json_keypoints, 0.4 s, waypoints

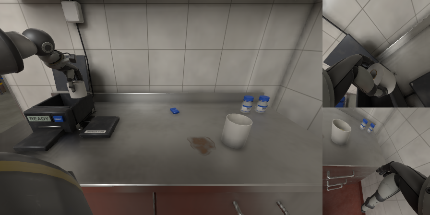R 603 -100 165, -7 0 -100, 100 0 -7, 81, tips 13 -10 103, 18 89 104, 3 90 105, -11 90 102, -24 88 86. L 438 704 171, 5 6 -100, -63 -77 -8, 58, tips 13 -6 105, 18 -76 105, 3 -77 105, -11 -72 102, -23 -74 92. Camera 302 65 343, 63 63 -45, 71 -71 0
{"right": {"points": [611.4, -100.4, 285.0, 552.9, -100.3, 168.8, 653.3, -100.2, 161.9], "thumb": [12.5, -10.4, 103.3], "index": [17.7, 89.0, 104.3], "middle": [3.3, 89.6, 105.3], "ring": [-10.5, 89.9, 102.2], "little": [-23.7, 87.8, 85.8]}, "left": {"points": [431.9, 695.9, 290.3, 413.4, 673.9, 167.5, 462.6, 733.5, 173.8], "thumb": [12.8, -6.2, 104.5], "index": [17.9, -75.7, 105.3], "middle": [3.3, -77.0, 104.9], "ring": [-10.7, -72.2, 102.5], "little": [-23.0, -73.6, 91.7]}}

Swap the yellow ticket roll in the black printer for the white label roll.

{"right": {"points": [611.3, -100.3, 285.1, 552.8, -100.2, 168.9, 653.2, -100.1, 161.9]}, "left": {"points": [386.6, 769.1, 288.2, 375.5, 750.7, 166.0, 406.8, 805.2, 171.2], "thumb": [13.6, -24.2, 102.8], "index": [17.0, -64.9, 105.4], "middle": [3.4, -71.3, 104.3], "ring": [-9.9, -70.7, 102.4], "little": [-23.2, -74.1, 91.6]}}
